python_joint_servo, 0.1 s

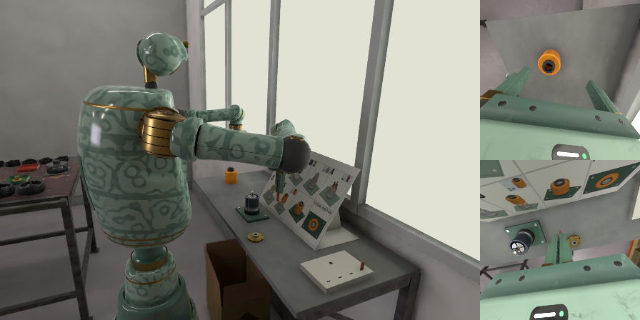R joints 85 27 -85 97 -134 113 31, 459 -103 1015, -3 -1 -100, 2 -100 1, 2. L joints 70 60 -61 84 116 -117 -48, 498 422 1019, 0 0 -100, 95 -31 0, 110. Torso joints 390. Base. Camera -45 -941 1404, 37 89 -28, 92 -38 1
right.servo_j([1.480, 0.479, -1.490, 1.693, -2.342, 1.969, 0.543])
right.gripper.move(0.002)
left.servo_j([1.214, 1.039, -1.062, 1.468, 2.031, -2.049, -0.835])
left.gripper.move(0.110)
torso.move(0.390)
base.move(0.000, 0.000, 0.000)

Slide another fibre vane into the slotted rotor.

right.servo_j([1.501, 0.318, -1.487, 1.633, -2.347, 2.002, 0.635])
right.gripper.move(0.000)
left.servo_j([1.213, 1.040, -1.061, 1.468, 2.031, -2.048, -0.836])
